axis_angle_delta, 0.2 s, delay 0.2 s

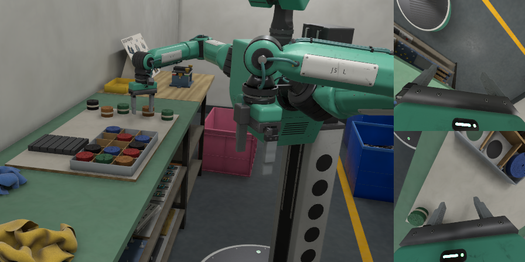R 399 -463 92, 1 0 -100, 95 31 1, 70. L 356 466 268, 0 0 -100, 0 100 0, 110. Base. Camera 726 1153 594, -32 -89 -34, -95 32 5

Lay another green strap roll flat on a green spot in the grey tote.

right position: -7.8 -6.0 0.0; rotation: -0.35 0.93 -0.14 0.3
left position: 0.0 0.0 0.0
base: 0.0 0.0 0.0
